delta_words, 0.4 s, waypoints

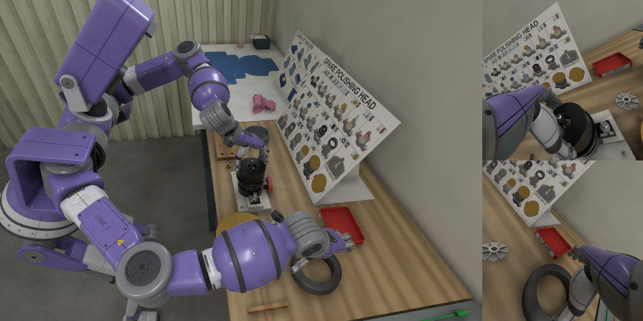R 216 641 375, 0 100 0, 87 0 50, 96, tips 15 -34 108, 21 128 109, 4 129 110, -13 129 106. L 49 584 664, 2 100 -4, -91 0 -42, 79, tips 11 -2 124, 21 -96 126, 4 -94 126, -12 -94 122. Base. Camera 703, 2 65 76, 100 -3 0

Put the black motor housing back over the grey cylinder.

R right 1 down 1 tipaway 0 close 1t500500499i500501500m500500500r500500500 L down 10 near 2 ccw 24 close 15t506475500i498511502m501509500r500500500 B500500500
